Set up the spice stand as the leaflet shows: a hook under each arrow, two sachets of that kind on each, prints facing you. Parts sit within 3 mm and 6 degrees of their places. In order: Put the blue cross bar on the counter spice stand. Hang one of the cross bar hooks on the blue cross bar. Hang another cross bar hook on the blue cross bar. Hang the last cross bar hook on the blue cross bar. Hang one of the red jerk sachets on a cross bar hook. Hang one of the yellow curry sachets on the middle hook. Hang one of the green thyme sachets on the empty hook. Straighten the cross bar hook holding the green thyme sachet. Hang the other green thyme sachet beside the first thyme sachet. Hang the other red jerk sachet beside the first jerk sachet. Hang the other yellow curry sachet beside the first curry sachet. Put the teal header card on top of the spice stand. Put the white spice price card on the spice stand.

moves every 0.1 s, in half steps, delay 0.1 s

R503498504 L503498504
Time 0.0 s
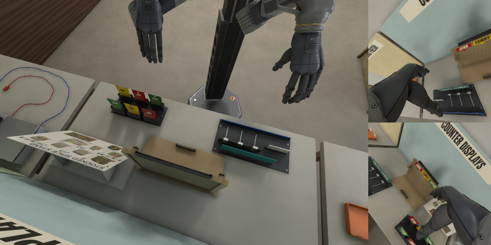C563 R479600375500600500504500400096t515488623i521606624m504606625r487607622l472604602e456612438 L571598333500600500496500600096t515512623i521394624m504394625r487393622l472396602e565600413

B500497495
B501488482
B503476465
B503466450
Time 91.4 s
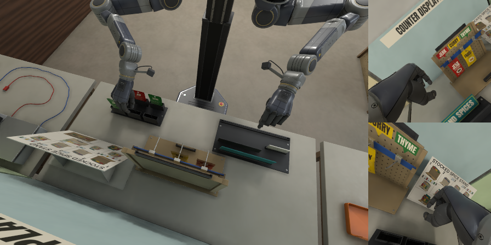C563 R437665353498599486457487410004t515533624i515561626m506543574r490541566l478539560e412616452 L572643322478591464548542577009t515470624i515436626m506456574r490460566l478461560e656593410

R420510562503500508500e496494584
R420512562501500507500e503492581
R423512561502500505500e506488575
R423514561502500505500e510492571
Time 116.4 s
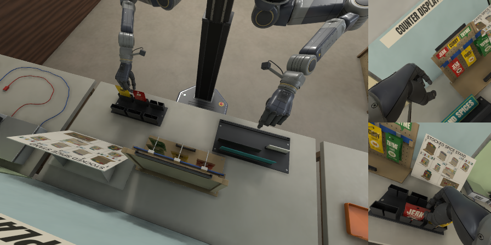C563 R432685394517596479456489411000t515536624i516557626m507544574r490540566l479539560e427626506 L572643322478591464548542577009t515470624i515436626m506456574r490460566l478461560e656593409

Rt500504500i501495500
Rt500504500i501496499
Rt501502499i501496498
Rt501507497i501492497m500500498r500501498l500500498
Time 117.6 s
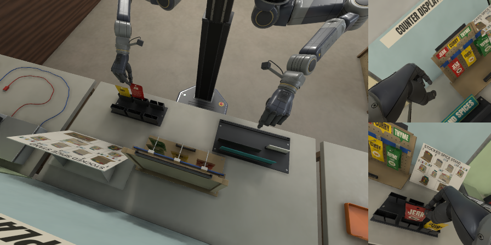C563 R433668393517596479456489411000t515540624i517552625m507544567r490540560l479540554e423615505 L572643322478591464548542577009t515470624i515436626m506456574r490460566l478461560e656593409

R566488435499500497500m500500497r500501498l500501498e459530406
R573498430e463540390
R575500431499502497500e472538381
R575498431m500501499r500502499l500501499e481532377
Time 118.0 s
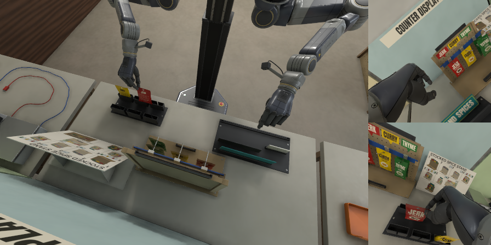C563 R446664380519596480455490411000t515540624i517552625m507544564r490541557l479541552e415619486 L572643322478591464548542577009t515470624i515436626m506456574r490460566l478461560e656593409

R575498431499500497500e492522374
R577498432e504518373
R575500431501500498500e512516378
R575500431499500497500e523510383
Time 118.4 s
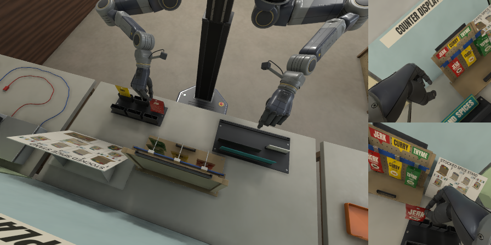C563 R465664362521596480455491411000t515540624i517552625m507545563r490542556l478542551e414625451 L572643322478591464548542577009t515470624i515436626m506456574r490460566l478461560e656593410

R574500433499502497500e535508387
R574498433499502497500e543506394
R575498431499500497500e548502401
R575498431e554498406
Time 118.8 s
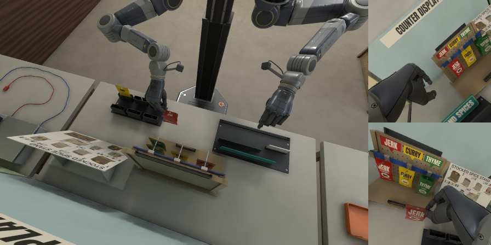C563 R480664348522595480454492412000t515540624i517552625m507545563r490542556l478542551e420626433 L572643322478591464548542577009t515470624i515436626m506456574r490460566l478461560e656593410

R574498433499500497500e559496414
R574500433e563496423
R574498433497500496500e570496428
R574498433e570492435
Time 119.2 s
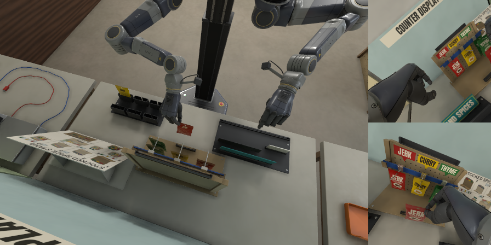C563 R499664331524595481454494412000t515540624i517552625m507545563r490542556l478542551e437625409 L572643322478591464548542577009t515470624i515436626m506456574r490460566l478461560e656593410

R571498434499500497500e575490440
R564498439e572490450
R553500447e566492460
R540500458e553492472
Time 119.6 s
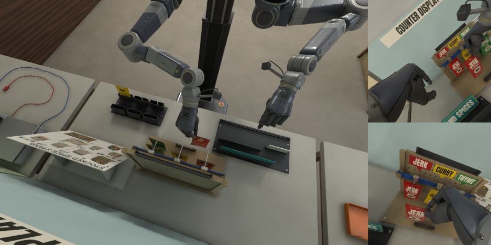C563 R513665318525595481454495412000t515540624i517552625m507545563r490542556l478542551e449623400 L572643322478591464548542577009t515470624i515436626m506456574r490460566l478461560e656593410

R529498470
R513498484
R502498496
R498498504498502499500
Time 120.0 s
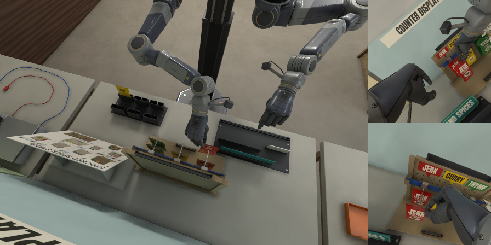C563 R520665310525595481454494412000t515540624i517552625m507545563r490542556l478542551e458621395 L572643322478591464548542577009t515470624i515436626m506456574r490460566l478461560e656593410

hold
hold
hold
hold
hold
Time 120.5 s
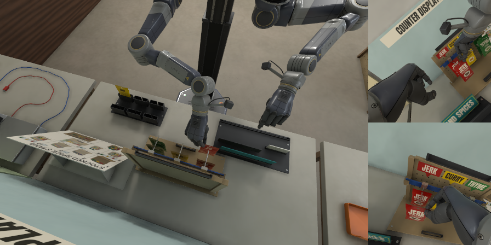C563 R520665310525595480453494412000t515540624i517552625m507545563r490542556l478542551e458622395 L572643322478591464548542577009t515470624i515436626m506456574r490460566l478461560e656593410

R496498503
hold
hold
hold
R495500493505498498500
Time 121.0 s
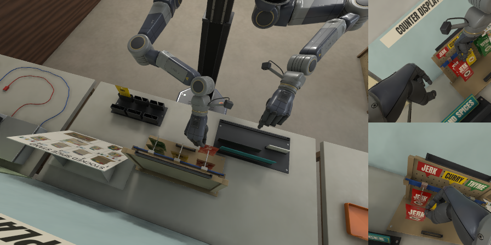C563 R519665310525595480453494412000t515540624i517552625m507545563r490542556l478542551e458622395 L572643322478591464548542577009t515470624i515436626m506456574r490460566l478461560e656593410

R491500482508498497500
R491500479505498498500
R491502479
R490502477t502510497i501492497
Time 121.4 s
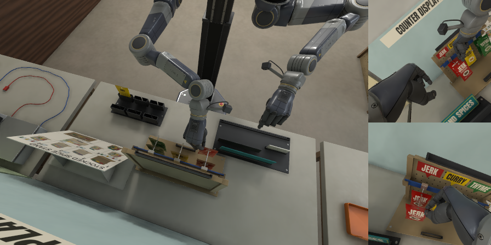C563 R518665307527595484454498411000t515540624i517552625m507545563r490542556l478542551e460621394 L572643322478591464548542577009t515470624i515436626m506456574r490460566l478461560e656593410

R490502477499498497500
R488502476
R489502478497498496500
R493498487
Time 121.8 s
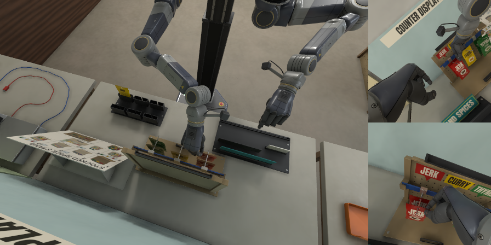C563 R516666301528595485455499411000t515540624i516553625m507545563r490542556l478542551e463621394 L572643322478591464548542577009t515470624i515436626m506456574r490460566l478461560e656593410

R496498498
hold
hold
R498498504498496504500
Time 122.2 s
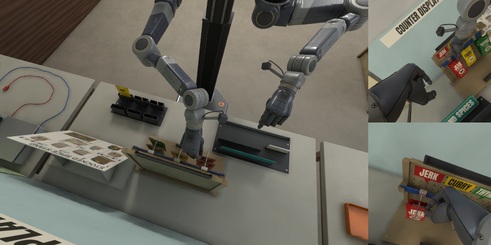C563 R516666299529594484456499410000t515540624i516553625m507545563r490542556l478542551e463622394 L572643322478591464548542577009t515470624i515436626m506456574r490460566l478461560e656593410

R500498504t501507498i501493498
R500498504497498501500t500502499i500498499
Rt500499500i500501500
Rt500498500i500502500
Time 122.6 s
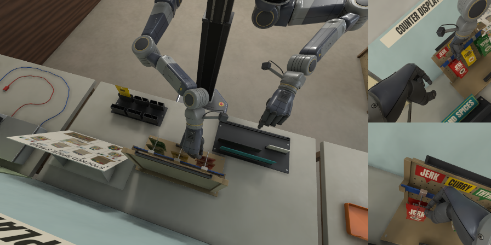C563 R516666299528595483458497410000t515540624i516553626m507545563r490542556l478542551e463622394 L572643322478591464548542577009t515470624i515436626m506456574r490460566l478461560e656593410

R498496504
R499482502e498486499
R497466505t500497500i499503500
R489464521t500495500i499506500m500498503r500500503l500499504
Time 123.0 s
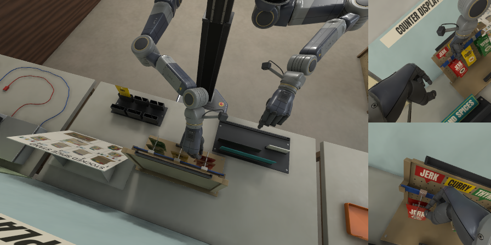C563 R516665299528594483458497409000t515538624i516555626m507545563r490542556l478542551e462621394 L572643322478591464548542577009t515470624i515436626m506456574r490460566l478461560e656593410

R476474542m500497505r500499504l500499503
R457484563m500499507r500498507l501498506
R445496582e421512542
R439502590501500503500m500500504r500500503l500500503e418512552
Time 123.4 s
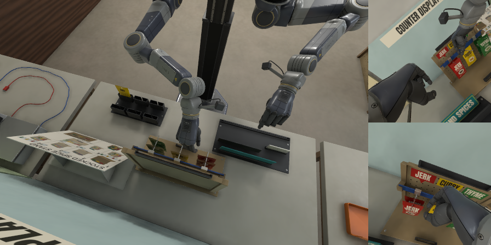C563 R511659307528594483457496410003t515533624i516561626m507542568r490541561l478540555e453620397 L573643322478591464548542577009t515470624i515436626m506456574r490460566l478461560e656593410

R436502591m500500502r500500502l500500502e422510558
R433504584503498504500m500500502r500500502
R427508579503500506500m499500502
R421508576503500508500m499501502e437506573
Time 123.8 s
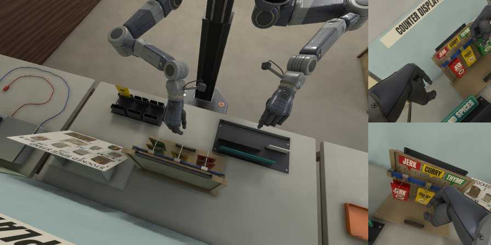C563 R497660326526595483458495410004t515533624i515561626m507543572r490541565l479539559e435623410 L572643322478591464548542577009t515470624i515436626m506456574r490460566l478461560e656593410

R419508572502500510500e443500574
R419510572502500510500e449502579
R419510572503500511500e453502584
R420510571503500511500e459498587
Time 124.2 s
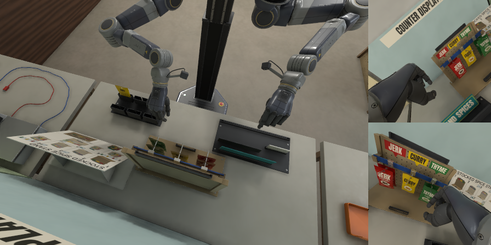C563 R479662342520597483458493410004t515533624i515561626m506544574r490541566l479539559e422624428 L572643322478591464548542577009t515470624i515436626m506456574r490460566l478461560e656593410

R421510569502500510500e465496592
R420508571502500510500e473498599
R420508571503500511500e479494600
R422510572504500509500e487490602
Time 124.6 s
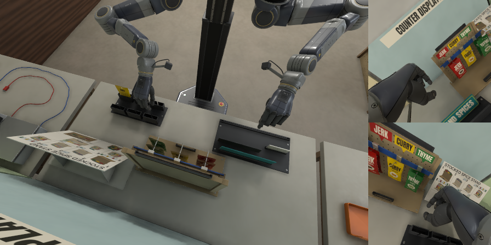C563 R461664357512598485458491410004t515533624i515561626m506544574r490541566l479539559e414624449 L572643322478591464548542577009t515470624i515436626m506456574r490460566l478461560e656593410

R422508572503502508500e494486605
R422508570502502510500e501484605
R421510569502500510500e510484605
R420508571502500510500e519480601
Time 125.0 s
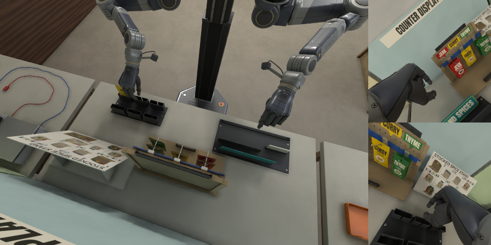C563 R443666373505599486458489410004t515533624i515561626m506544574r490541566l479539559e412621473 L572643322478591464548542577009t515470624i515436626m506456574r490460566l478461560e656593410

R422508572502500510500e526476597
R421508569502500510500e530474593
R421510569502502510500e534472581
R426520567503502508500
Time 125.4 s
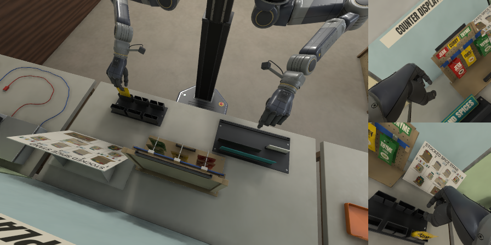C563 R422669390496599487459487410004t515533624i515561626m506544574r490541566l479539559e420615500 L572643322478591464548542577009t515470624i515436626m506456574r490460566l478461560e656593409

R434532560502500505500
R452536545
R472534528
R488520514
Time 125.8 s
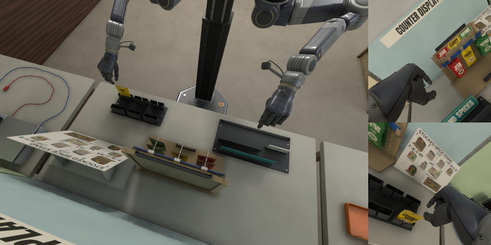C563 R410674400493599488459486410004t515533624i515561626m506544574r490541566l479539559e425613508 L572643322478591464548542577009t515470624i515436626m506456574r490460566l478461560e656593409

hold
hold
hold
hold
hold
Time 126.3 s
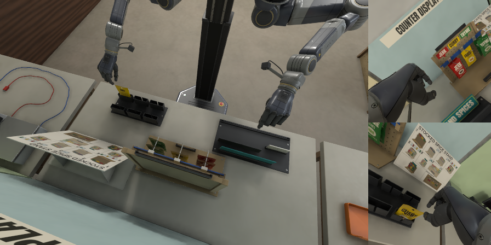C563 R408677402493599488459486410004t515533624i515561626m506544574r490541566l479539559e426614509 L572643322478591464548542577009t515470624i515436626m506456574r490460566l478461560e656593409

R503498499
hold
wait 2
R501512503
R501524503499502502500
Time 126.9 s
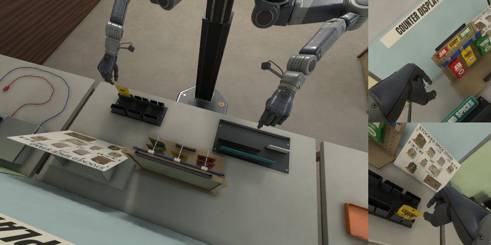C563 R409677402493599488459486410004t515533624i515561626m506544574r490541566l479539559e426614509 L572643322478591464548542577009t515470624i515436626m506456574r490460566l478461560e656593409

R499530502
R499530502t500503500i500495500
R502524501t500504500i501494500
R502516501t500504500i501494500
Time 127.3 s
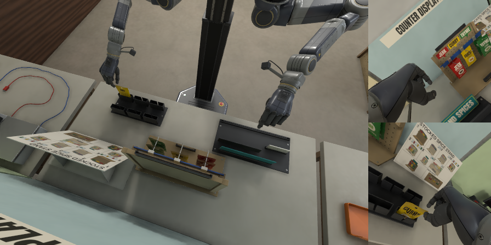C563 R408683402492599488458486410003t515533624i515560626m506544574r490541566l479539559e427620509 L572643322478591464548542577009t515470624i515436626m506456574r490460566l478461560e656593409

Rt500504500i501494499
R501500503t500504500i500495499
Rt500504500
Rt500503499
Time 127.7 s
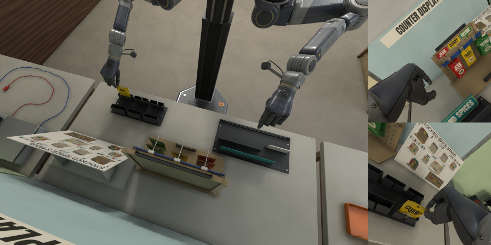C563 R409685402492599488458486410000t515538625i516553626m506544574r490541566l479539559e427622509 L572643322478591464548542577009t515470624i515436626m506456574r490460566l478461560e656593409

Rt501506497i501492497m500500497r500500498l500500498
Rt501508497i502490496r500500497l501500497
R502496501t501508497m501500497
R502480501t501509497m501500497r500500497l501501498e494480499
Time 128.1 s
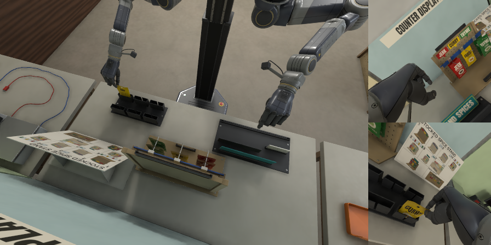C563 R409685402492599488458486410000t515539624i517552625m506544571r490540563l479539557e427622509 L572643322478591464548542577009t515470624i515436626m506456574r490460566l478461560e656593409

R499460502m500500497r500500497l500500498e491464500
R499440502m500500497l500500498e490448502
R504424500m500500497r500500497l500500498
R515422490
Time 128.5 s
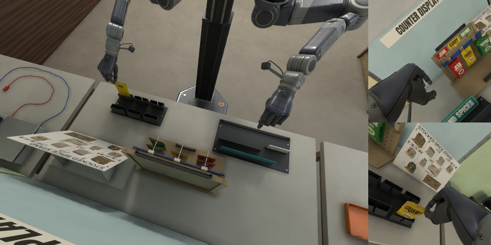C563 R408675402492599488458486410000t515539624i517552625m506544568r491540560l479540554e426615509 L572643322478591464548542577009t515470624i515436626m506456574r490460566l478461560e656593409

R529434475m500500497r500501497l500501498
R548460455499500497500e470490455
R564486439
R570498431501500498500m500501498r499501499l500501499
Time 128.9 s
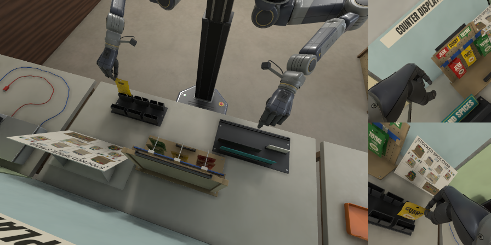C563 R417664394493599488458486410000t515539624i517552625m507544564r491541557l479541552e422607504 L572643322478591464548542577009t515470624i515436626m506456574r490460566l478461560e656593409

R573500430501502498500e457526401
R573498430499502497500
R574498433499500497500
R574500433499500497500e484518385
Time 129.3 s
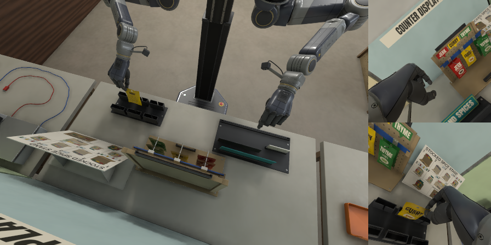C563 R433664378495599488457487410000t515539624i517552625m507545563r490542556l478542551e413613483 L572643322478591464548542577009t515470624i515436626m506456574r490460566l478461560e656593409

R572500432499500497500e493510381
R572500432499500497500e503510382
R572498432499500497500e513510385
R575498431499500497500e525510384
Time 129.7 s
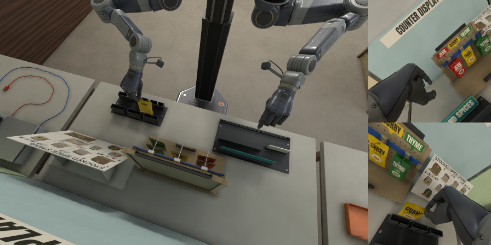C563 R449664363497599488457488411000t515539624i517552625m507545563r490542556l478542551e411617457 L572643322478591464548542577009t515470624i515436626m506456574r490460566l478461560e656593410

R574500433499500497500e533508391
R572498432499500497500e538504398
R572498432499500497500e544500403
R572498432499500497500e554500406
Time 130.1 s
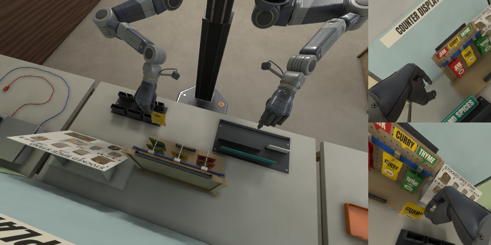C563 R467664345499599489456489411000t515539624i517552625m507545563r490542556l478542551e420618428 L572643322478591464548542577009t515470624i515436626m506456574r490460566l478461560e656593410

R572498432e559502414
R571500434499500497500e562500422
R569498434e564498430
R564498439e564498439
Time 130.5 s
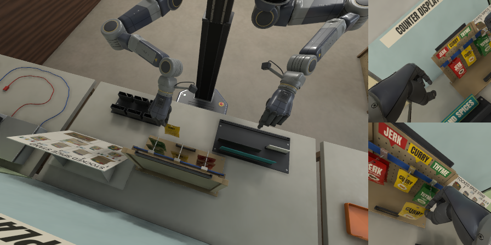C563 R482664331500599489456490411000t515539624i517552625m507545563r490542556l478542551e430618414 L572643322478591464548542577009t515470624i515436626m506456574r490460566l478461560e656593410

R555500448498500499500e557498451
R540500458e545498465
R529500470t502509497r500501499e535500476
R515500485e521500486
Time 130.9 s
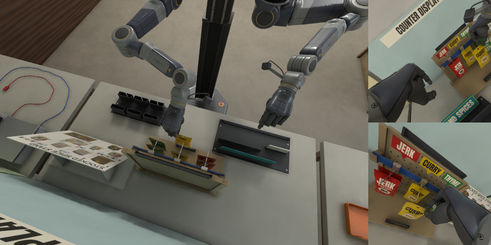C563 R493665320501599489456490411000t515539624i517552625m507545563r490542556l478542551e443617402 L573643322478591464548542577009t515470624i515436626m506456574r490460566l478461560e656593410

hold
R498498504
hold
hold
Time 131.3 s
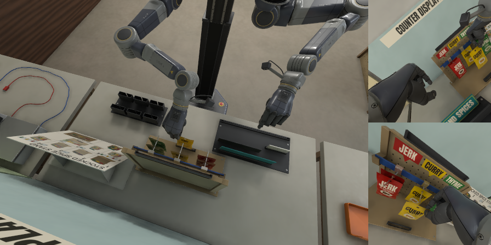C563 R494665318501599488456490411000t515539624i517552625m507545563r490543556l478542551e446617401 L572643322478591464548542577009t515470624i515436626m506456574r490460566l478461560e656593410

hold
R498498504
hold
hold
R498500504
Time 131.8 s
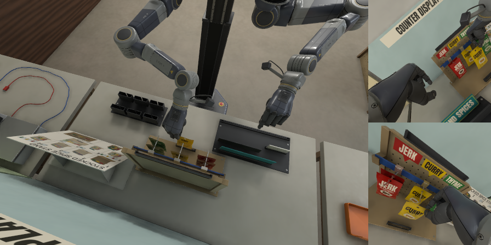C563 R494665318501599488456490411000t515539624i517552625m507545563r490543556l478542551e445617401 L572643322478591464548542577009t515470624i515436626m506456574r490460566l478461560e656593410

hold
hold
R493498492501500498500
R490498481503502499500
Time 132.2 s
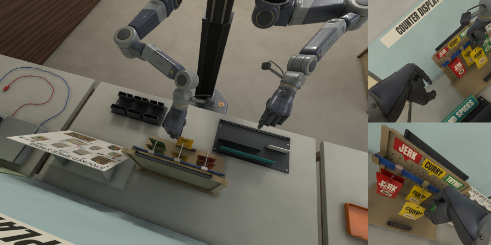C563 R493665318501599489456490411000t515539624i517552625m507545563r490543556l478542551e446617401 L572643322478591464548542577009t515470624i515436626m506456574r490460566l478461560e656593410

R491500479
R491500479
R489502478499498497500
R489504478498498495500
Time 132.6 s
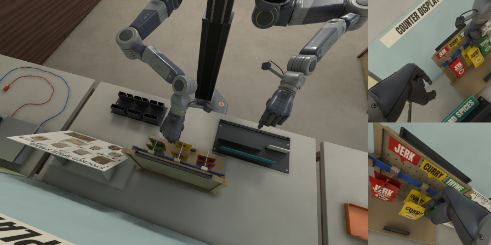C563 R492665313501599490455492411000t515539624i517552625m507545563r490543556l478542551e448617400 L572643322478591464548542577009t515470624i515436626m506456574r490460566l478461560e656593410

R488504476497498494500
R488502476497496494500
R491502486498498495500
hold
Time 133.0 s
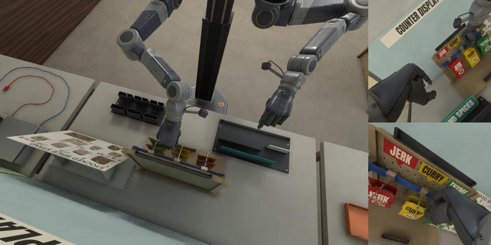C563 R490666307506599489457492410000t515539624i517552625m507545563r490543556l478542551e448619399 L572643322478591464548542577009t515470624i515436626m506456574r490460566l478461560e656593410

R498498504498500499500
hold
Rt502507498i501494498 L499500502i500501500
Rt500502499i500498499 L500516500504496502500t500495499i501506498m500500499r500500499
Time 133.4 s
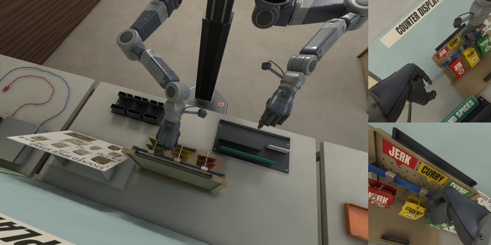C563 R490667307507599488457492410000t516539624i517552625m507545563r490543556l478542551e448619400 L572643322478591464548542577008t515470624i515436626m506456574r490460566l478461560e656593410

Rt500499500i500501500 L502534496510492503500t500498500i500502500m500501500r500501500
R501498503t500498500i500502500 L503558490516486504500t501495499i501505499m500500499r500500499l501500499
R501496503 L504578488520482506500t501490497i502510497m500500497r500500497l501499497
R499484502t500499500e498486499 L505590487523480508500t500501500i500498500m500500501r500500501l501500500
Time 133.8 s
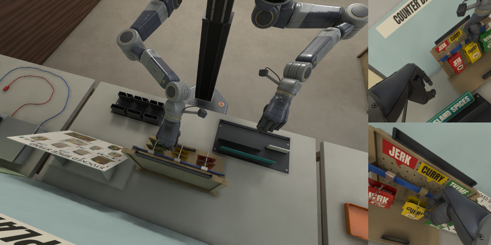C563 R490666307507599488457492410000t515537624i517554625m507545563r490543556l478542551e448619400 L573653320478593471541536584001t516466623i516442625m506456574r490460565l479461559e656600407

R497470505t500497500i499503500 L507592488525480509500
R489466517t500495500i499506500m500499505r500500503l500499501 L507592488524478506500t499506502m500500502r500500502l500500502e483556473
R481470531t500497500i499506500m500499504r500499504l501498505 L507592486524478506500
R465482554m500499507r500498507l500499504 L509586478520484506500
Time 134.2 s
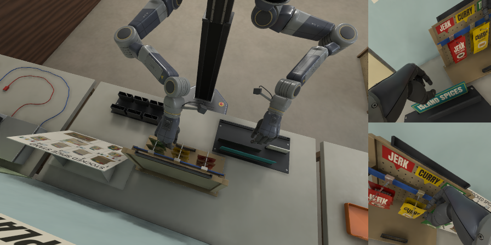C563 R489661309507599488457492410003t515533624i516558625m507544566r490542557l478541552e446616400 L575674317476596485524521595005t515468624i516439625m506457575r490460566l479461560e653615402

R454494575m500500504r500499504l500499503 L513578471512490504500
R446496585500498500500m500501504r500501503l500500502e428506564 L514556473506494501500
R443494587499496502500m500500502r500500502e432502568 L510534481
R444488586494492503500m500500502r500500502l501500502e433502580 L507514490
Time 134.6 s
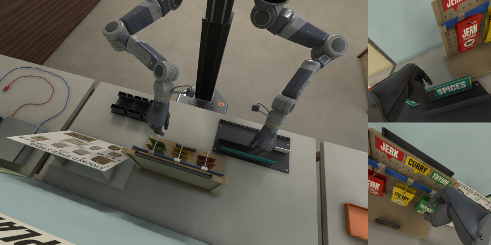C563 R478659325506599487458491410005t515533624i516561625m507544571r490542563l478540556e433617411 L578690311474596492517512598005t515468624i516439625m506457575r490460566l479461560e649623397

R443482583489488508500m500500502e436504591
R440472579485484510500r500500502l500500502e438502605
R439466577483480511500i500501500m500500502r500499501e447500614 L499498502
R438466576482478513500r500499501l500500501e457500624
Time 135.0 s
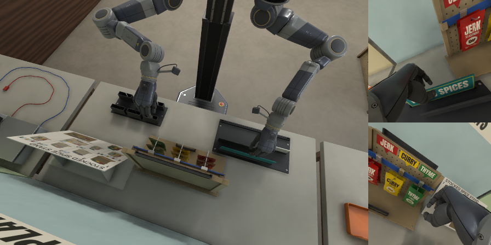C563 R465654342502597478468480408004t515533624i516561625m507544573r490541565l478540559e418617431 L578691311474596492517513598005t515468624i516439625m506457575r490460566l479461560e648623396

R438466574482478513500e469498633
R440464570481478510500e481492639
R444466568481480510500e495490638
R456474554486484509500e503488610
